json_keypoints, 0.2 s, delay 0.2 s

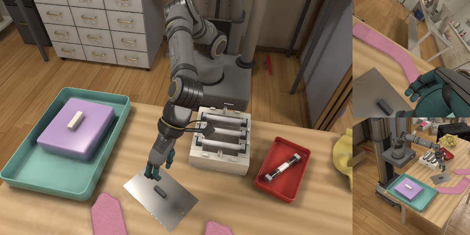R 626 -37 104, -2 1 -100, 88 -47 -2, 26, tips 13 20 105, 18 58 105, 4 58 105. Base. Camera 941 77 689, -64 -16 -75, -23 97 -1
{"arm": {"points": [628.1, -38.3, 223.5, 605.8, -26.5, 103.9, 646.5, -48.0, 103.1], "thumb": [12.5, 19.8, 104.6], "index": [18.0, 58.4, 105.0], "middle": [3.6, 58.5, 105.4]}, "base": [0.0, 0.0, 0.000]}

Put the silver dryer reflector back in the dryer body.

{"arm": {"points": [642.3, -46.2, 184.3, 622.4, -34.4, 64.4, 662.3, -57.4, 64.3], "thumb": [12.7, 19.8, 104.5]}, "base": [0.2, -0.1, 0.000]}
